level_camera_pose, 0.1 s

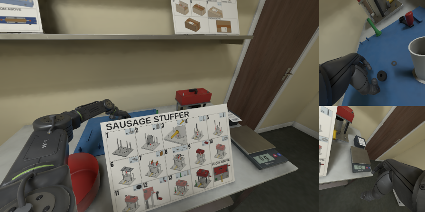R 454 277 155, 0 100 0, 50 0 87, 38, tips 13 5 105, 13 74 105, 6 36 62, -9 34 55, -18 33 50. L -247 517 613, 0 100 0, -73 0 -68, 15, tips 14 -20 91, 14 -59 92, 5 -37 62, -8 -34 55, -18 -33 50. Base. Head 30 31. Camera 562, 0 52 85, 100 0 0
R614569289500600500550500587038t500500500i500500500m500500500r500500500l500500500 L438629403500600500427500432015t500500500i500500500m500500500r500500500l500500500 B500500500 E500500

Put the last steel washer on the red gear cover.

R614569289499600500550500587038 L443631400501600500416500445015 E499500
